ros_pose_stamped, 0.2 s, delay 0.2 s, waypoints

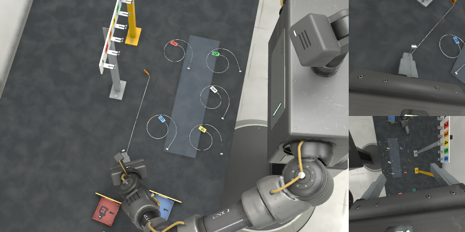R 297 -232 626, 29 31 -91, 95 -4 30, 110. L 533 95 25, 23 -67 -70, -95 -32 1, 0. Camera 401 556 1876, -1 -31 -95, -100 -6 3
right_pose: {position: {x: 0.2973, y: -0.2320, z: 0.6255}, orientation: {x: -0.686, y: -0.694, z: -0.217, w: 0.003}}
right_gripper: {position: 0.1100}
left_pose: {position: {x: 0.5334, y: 0.0946, z: 0.0249}, orientation: {x: 0.752, y: -0.536, z: 0.312, w: 0.226}}
left_gripper: {position: 0.0000}

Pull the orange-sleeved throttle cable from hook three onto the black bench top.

right_pose: {position: {x: 0.2973, y: -0.2322, z: 0.6254}, orientation: {x: -0.686, y: -0.694, z: -0.217, w: 0.003}}
left_pose: {position: {x: 0.5334, y: 0.0946, z: 0.0242}, orientation: {x: 0.752, y: -0.535, z: 0.312, w: 0.225}}
left_gripper: {position: 0.0002}
